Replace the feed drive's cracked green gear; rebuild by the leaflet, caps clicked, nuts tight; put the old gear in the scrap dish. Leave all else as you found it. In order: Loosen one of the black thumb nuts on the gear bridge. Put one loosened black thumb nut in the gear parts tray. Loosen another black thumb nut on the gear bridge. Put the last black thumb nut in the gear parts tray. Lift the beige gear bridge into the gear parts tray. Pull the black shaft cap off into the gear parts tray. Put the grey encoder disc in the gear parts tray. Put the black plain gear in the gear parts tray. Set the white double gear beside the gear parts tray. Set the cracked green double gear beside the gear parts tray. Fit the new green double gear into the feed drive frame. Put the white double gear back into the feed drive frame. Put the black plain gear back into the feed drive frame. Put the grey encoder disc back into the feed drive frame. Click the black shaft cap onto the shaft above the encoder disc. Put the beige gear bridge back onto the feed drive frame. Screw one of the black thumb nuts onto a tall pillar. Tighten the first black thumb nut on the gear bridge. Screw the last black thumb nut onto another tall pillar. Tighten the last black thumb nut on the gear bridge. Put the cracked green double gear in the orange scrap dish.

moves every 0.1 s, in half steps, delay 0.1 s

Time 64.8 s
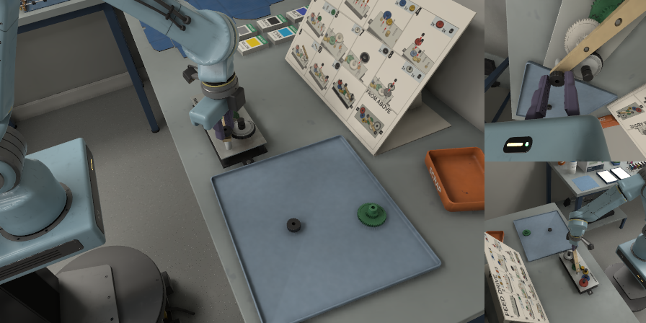C547 R477628387499600500533500594023e412530381

R491500500499386497500
R492500499498384499500
R493500497498388499500
R493500495501390498500
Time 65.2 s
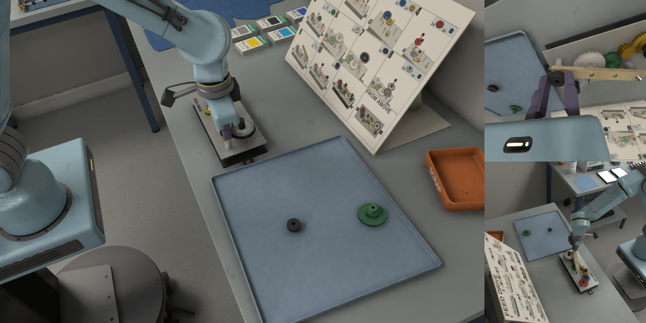C547 R474628387499600500451500587023e411529375

R496500494501392498500
R497500492499392497500
R499500493499390497500
R501500492499392497500
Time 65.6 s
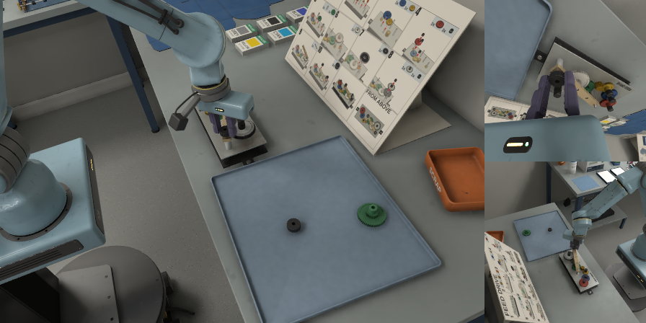C547 R473628385499600500403500524023e411528369

R503500493499392497500
R506500492501390498500
R506500492501390498500
R507500494501392498500
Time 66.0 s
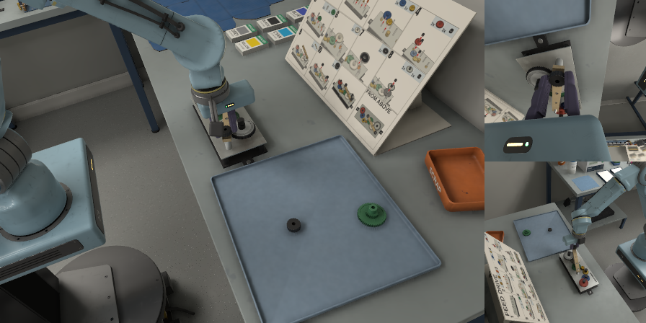C547 R474628383499600500416499446023e412529362

R509500495501392498500e510510461
R510500498501394498500
R509500500501402498500
R506500501501432498500
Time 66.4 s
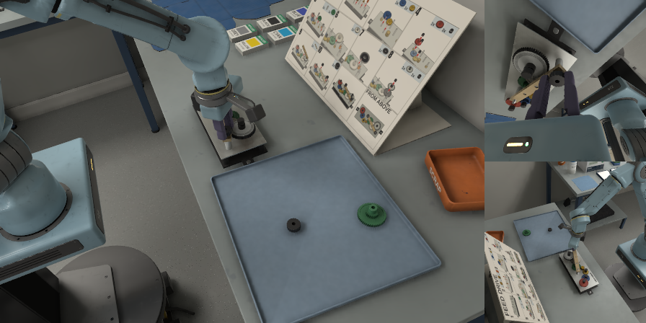C547 R476628382500600500477499403023e414531355

R504500502501468498500
hold
hold
R499500497501502498510
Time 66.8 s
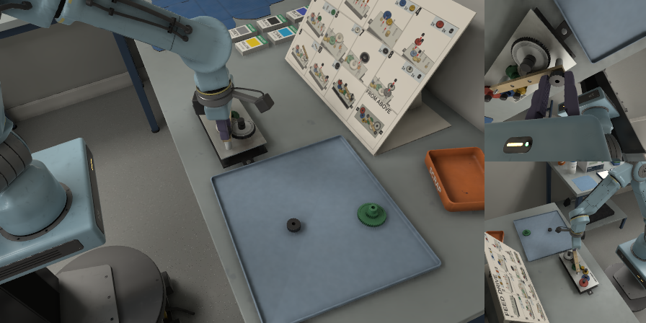C547 R476628382500600500491500400023e415532354

R498500495
hold
hold
hold
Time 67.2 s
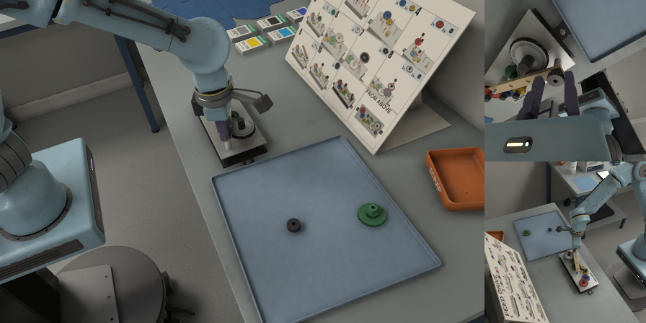C547 R476628381501600500491500400033e414532353

R501500498502506501500
R496500500501538503500
R490500502499572502500
R488500508500594500500
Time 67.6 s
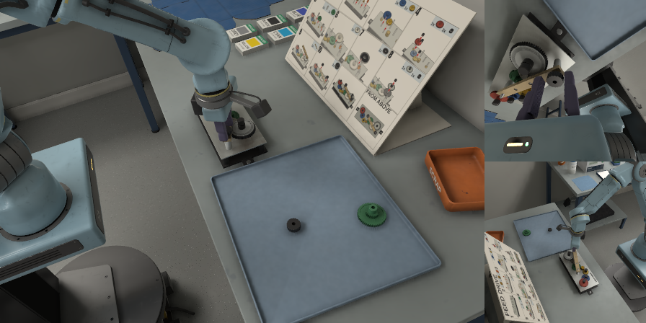C547 R475628381500600500465500406033e413531356

R488500508500606500500
R492500509502610501500
R493500512502608501500
R494500513500610500500
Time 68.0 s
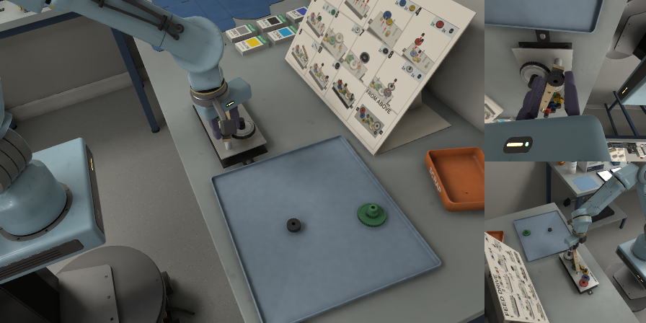C547 R473628383500600500408500460033e411529363

R497500516500610500500
R500500515500610500500
R503500512500608500500
R505500513500606500500
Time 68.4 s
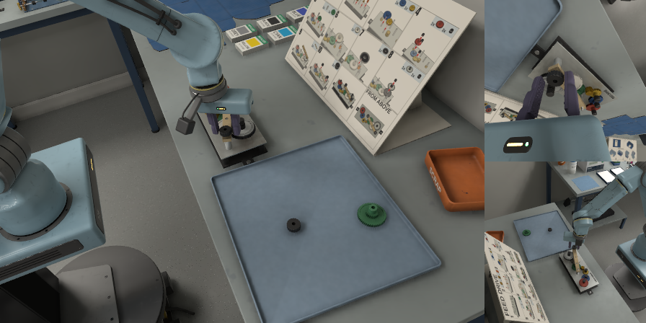C547 R473628386500600500408500540033e410528370

R508500512502608501500
R510500511502610501500
R515500506500612500500
R514500504499612502500
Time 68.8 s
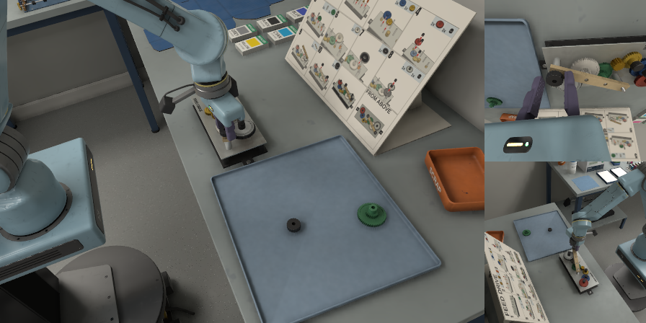C547 R475628388500600500466500594033e411528376

R514500502502614501500
R516500498500614500500
R513500495500616500500
R512500492502618501500
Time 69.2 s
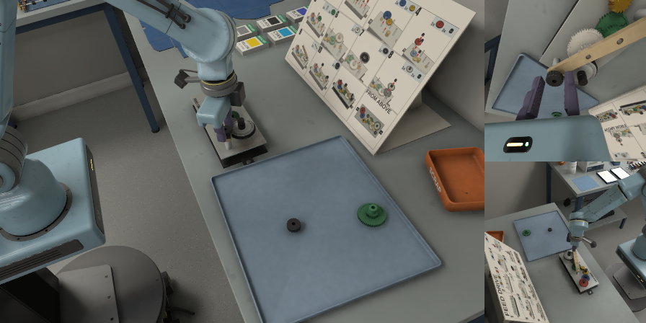C547 R478628388500600500549500587033e412530382

R512500488502620501500
R510502487500620500500
R506502487500618500500
R502500486500618500500
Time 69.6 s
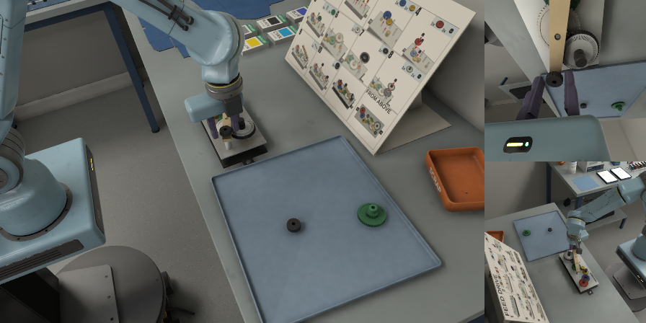C547 R480628385500600500599500515033e413531389

R498498484500618500500e498504521
R494500484500618500500
R491500485502618501500
R490500489501620498500
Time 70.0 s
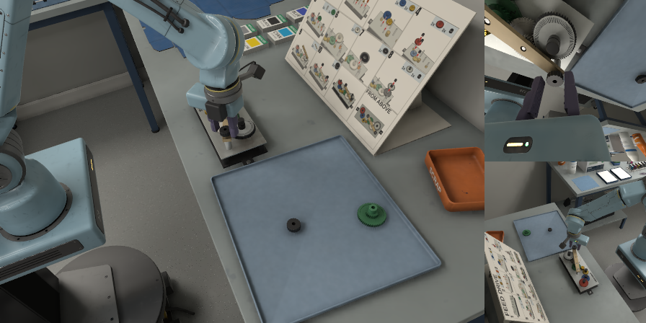C547 R479628382500600500581500442033e413532392

R486500492500620500500
R485500494500620500500
R486502496500608500500
R487500501501594498500
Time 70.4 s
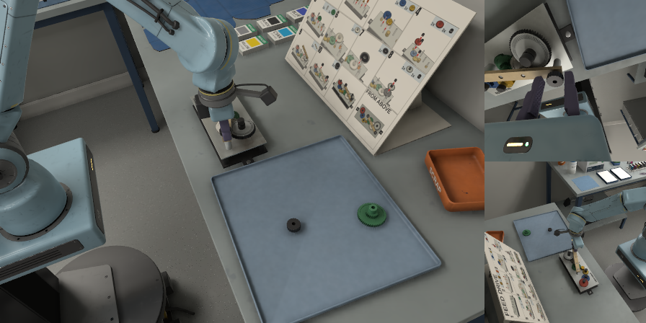C547 R476628380500600500497500400033e411535403

R494500504500560500500
R499500508500524500483
R502500505500504500500
hold
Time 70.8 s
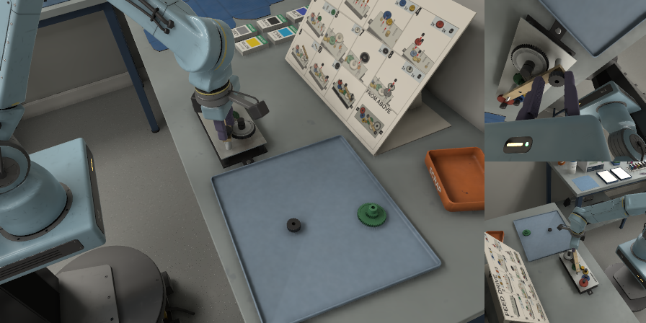C547 R475628381500600500470500405033e410536407

hold
hold
hold
hold
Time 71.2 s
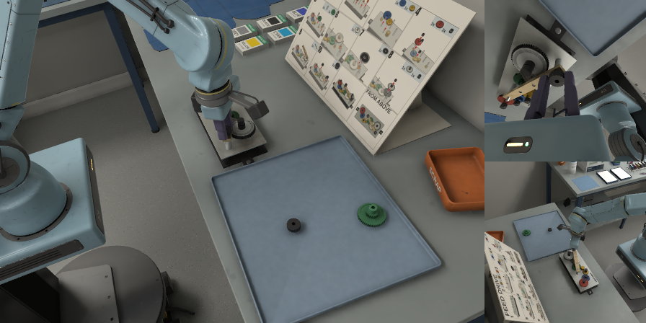C547 R475628381500600500470500405024e410536407

hold
hold
R499500502500500500490
R499500502500498500500
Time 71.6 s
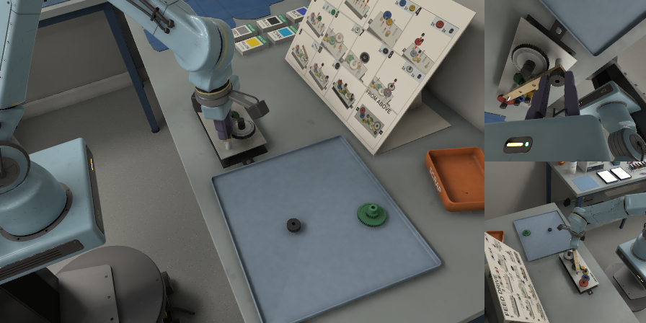C547 R475628381500600500470500405023e410536407

R504500502500470500500
R506500501500432500500
R510500502500404500500
R512500503500388500500
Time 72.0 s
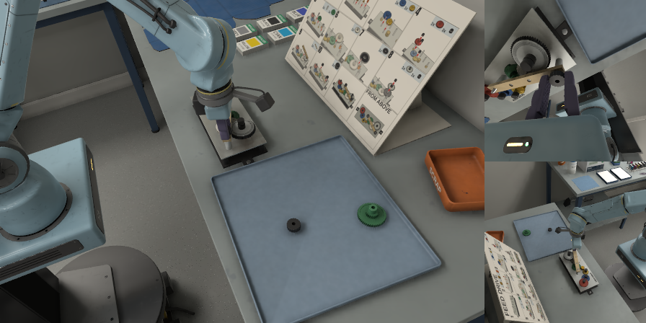C547 R477628381500600500513500401023e411534402

R510500507500382500500
R509500508500380500500
R507500509500382500500
R506500511500378500500
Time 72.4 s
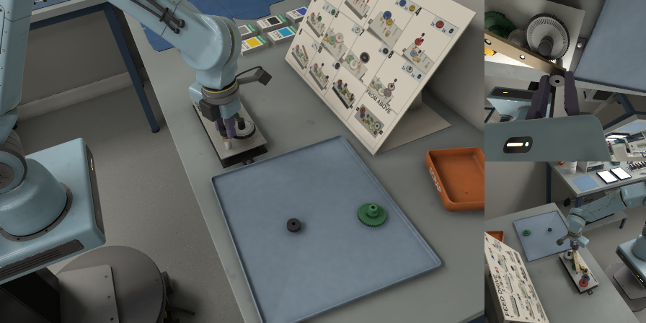C547 R479628383500600501585500447023e412532393

R503500512498380499500
R502500512498382499500
R497500512500380500500
R495500511500382500500
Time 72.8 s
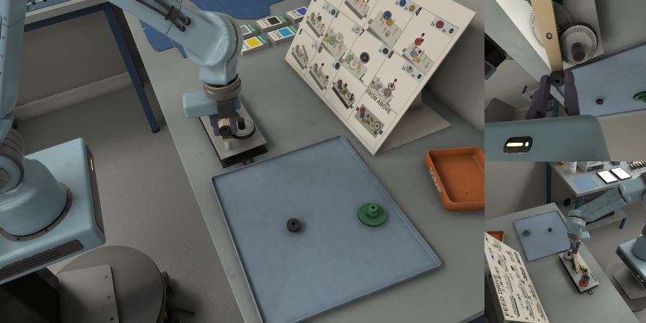C547 R479628385500600500594500533023e412531386

R494500508498380499500
R492500508498380499500
R491500505498382499500
R492500503498384499500
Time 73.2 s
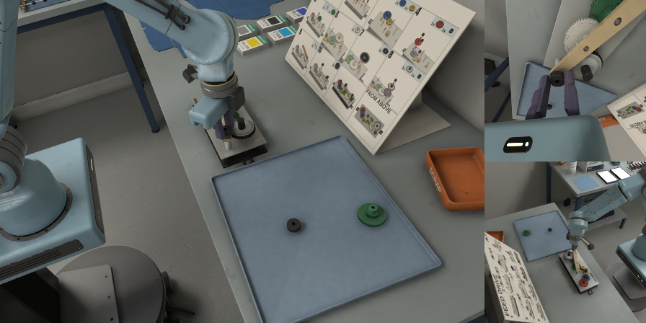C547 R477628387499600500533500594023e412529380

R491500500498386499500
R492500499500384500500
R493500497498388499500
R493500495499390497500
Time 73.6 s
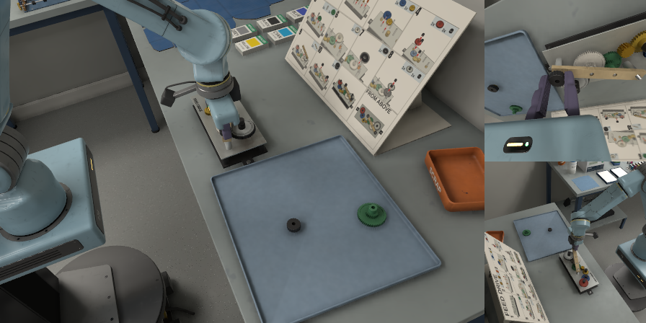C547 R475628387499600500460500592023e411529376

R496500494501392498500
R496500494501392498500
R499500493499392497500
R500500491499390497500
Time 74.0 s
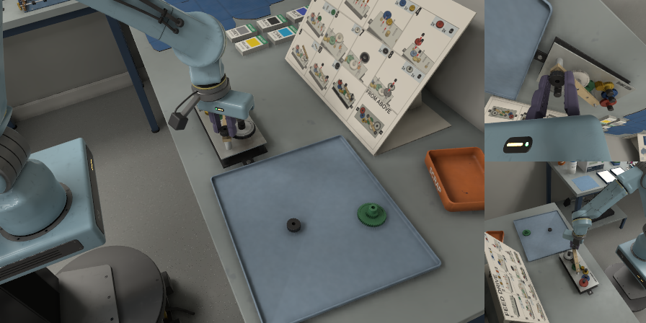C547 R473628385499600500403500525023e411528369

R501500492501390498500
R503500493501392498500
R505500493501390498500
R507500494501392498500
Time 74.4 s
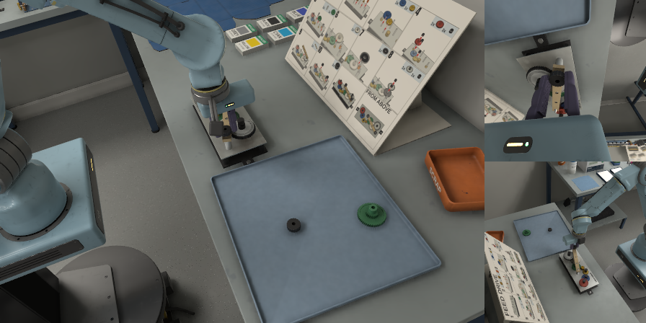C547 R474628383499600500416499446023e412529362

R509500495501390498500
R510500498501398498500e510510463
R510500498500404500500
R506498501500432500500
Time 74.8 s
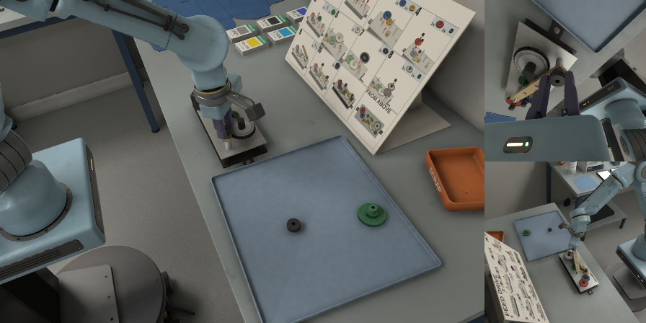C547 R475628382500600500469500405023e413531357

R502496501500468500500
R500494500
R500492500
R500492500
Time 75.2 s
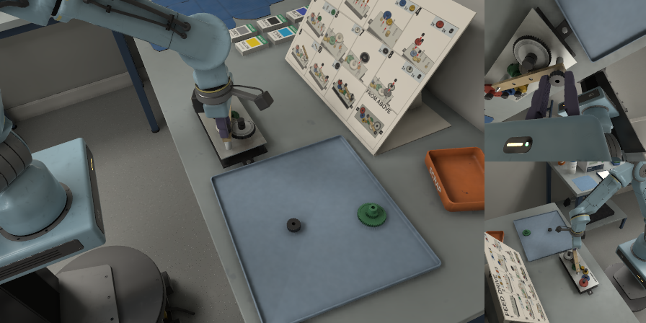C547 R476627382500600500491500400023e413531354

hold
hold
R500500500
R500490500
R500480500500504500500
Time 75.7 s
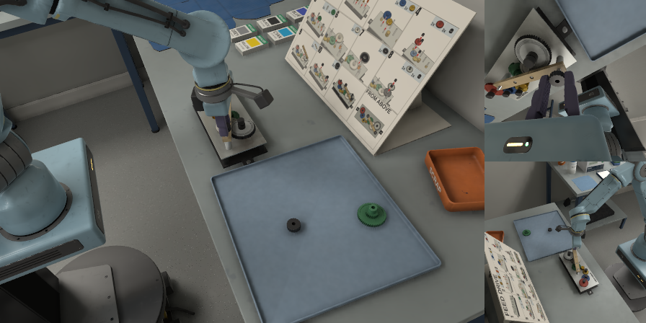C547 R476626382500600500491500400023e413531354

R501474494500516500500
R503472488500534500500
R507482479500562500500
R510494467500588500500
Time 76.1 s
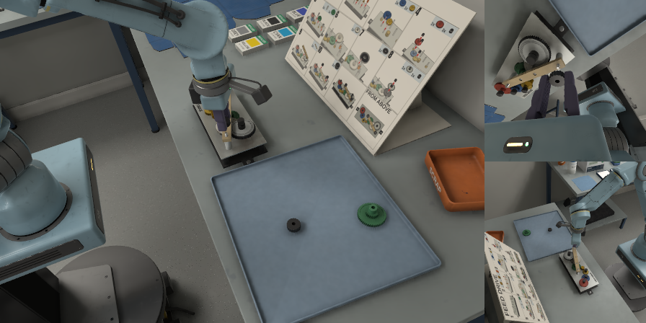C547 R476620380500600500473500404023e410529356

R513500455502604501500
R513500449502608501500
R516500448500610500500
R514504452500608500500
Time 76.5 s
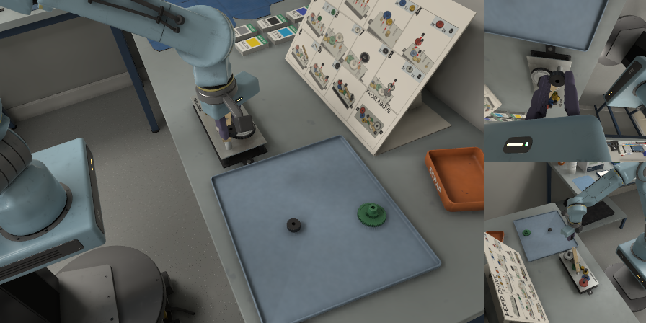C547 R479620370500600500414500450023e410529357

R510512463500596500500
R507524475500576500500
R505540485500548500500
R504554491500524500500
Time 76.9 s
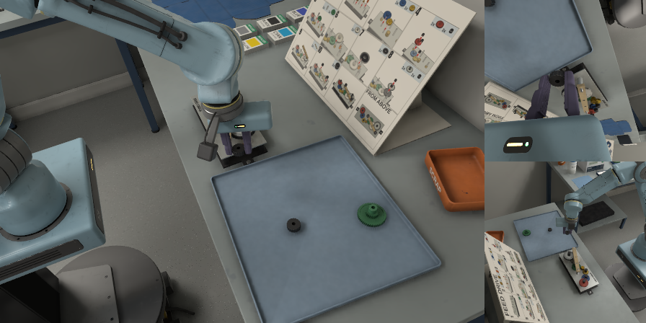C547 R481624363500600500401500513023e413530358

R501566498
R499570502498502499500
R500562500
R500552500500500500500
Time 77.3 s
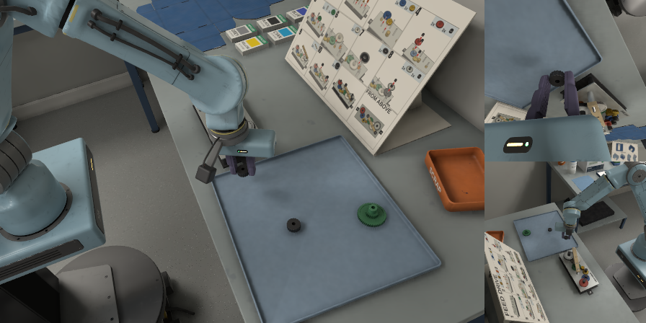C547 R481636363500600500402500519023e419534357

R500536500
R500522500
R500510500
hold
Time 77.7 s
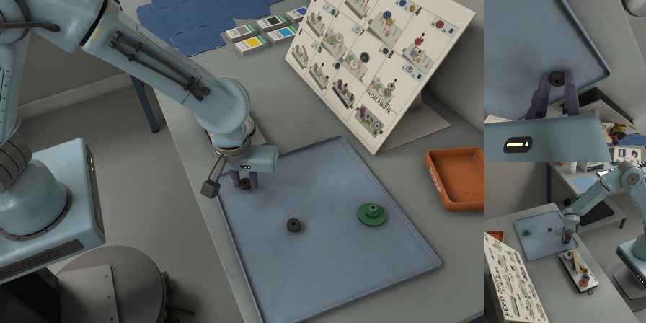C547 R482644363500600500402500519023e423537357

hold
R496502500500500500510
R493500501500500500511
R495498502
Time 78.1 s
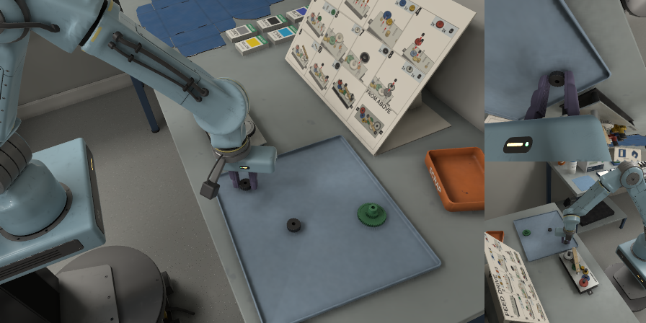C547 R481645363500600500402500520033e423537357

hold
hold
R500498500
R500490500
R500478500
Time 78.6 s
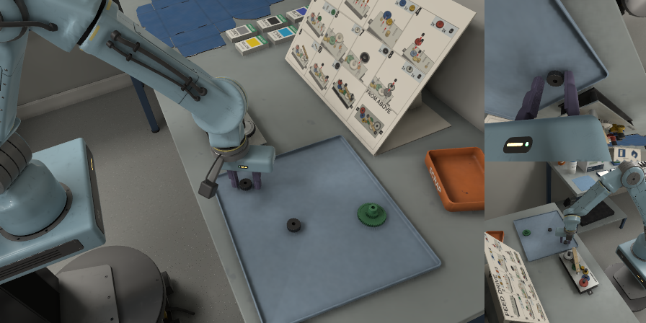C547 R480644363500600500402500520034e422536357

R500460500
R500442500
R498430499
R498428499
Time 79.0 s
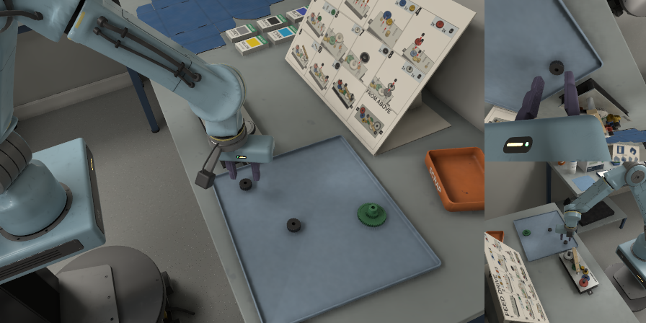C547 R481634363500600500402501519034e416532358

R499436502
R498452510500498500491
R496470529500494500500
R492486549499492502500
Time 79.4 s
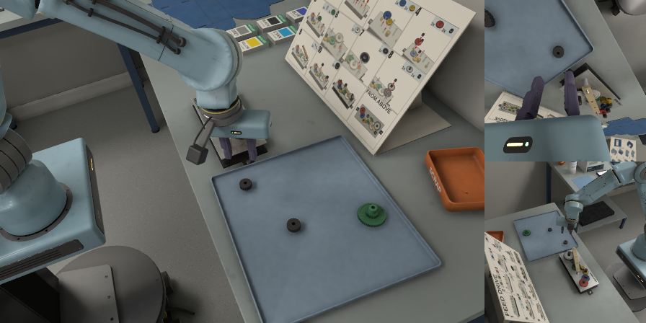C547 R480622364501600500402501519029e410529360

R487496571499488502500
R482498588500486500500
R479502598500484500500
R480506601500482500500
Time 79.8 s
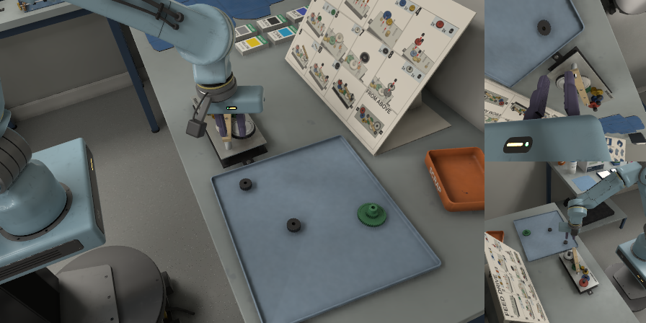C547 R478621378500600499401500511025e409528364

R483514589502484501500
R485522574502488501500
R491524551500492500500
R494518530500494500500
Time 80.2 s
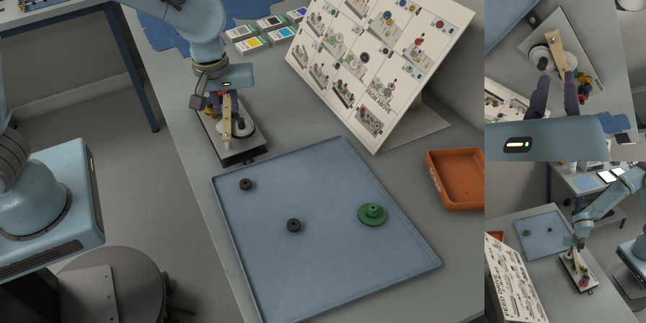C547 R474624398500600500400500499025e412529372

R496510514
hold
hold
hold
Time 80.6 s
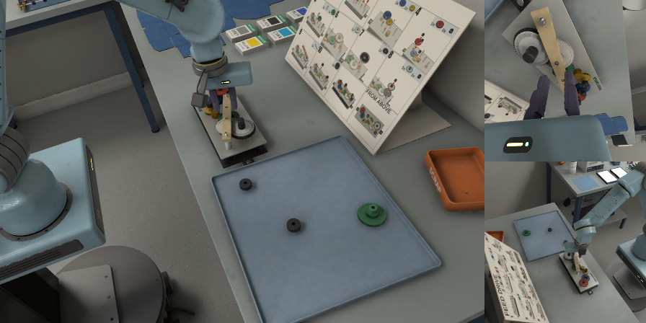C547 R473626401500600500400500497025e412529372

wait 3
R501506498
R499512497
R499520497
R500524500
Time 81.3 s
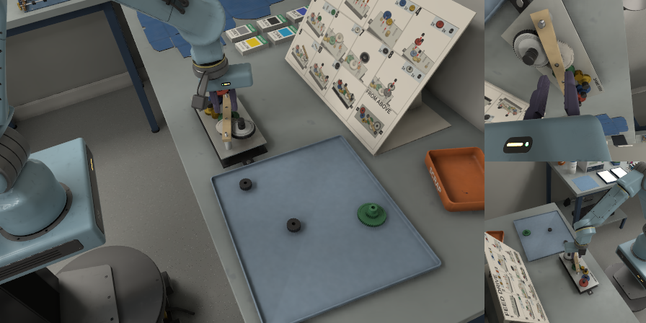C547 R473628400500600500400500497025e413530372

R500522500
R500516500501500498485
R503508499
R506504501
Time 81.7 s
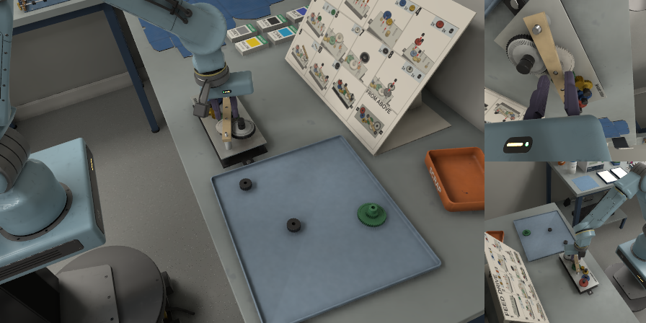C547 R473632400501600500400501497022e415531372

hold
hold
hold
hold
